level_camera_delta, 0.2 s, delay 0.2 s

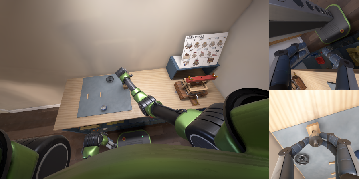R -102 796 552, 0 100 0, -5 0 -100, 24, tips 0 -19 144, 12 22 146, -12 22 146. L -163 808 -13, 51 82 -25, -65 56 51, 44, tips 0 31 146, 12 -30 147, -12 -30 147. Base. Head -9 60. Camera 1726, 0 87 50, 100 0 0

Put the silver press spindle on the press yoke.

R527396500500505500485t500523490i500480493m500480493 L500500500500500500500t500500500i500500500m500500500
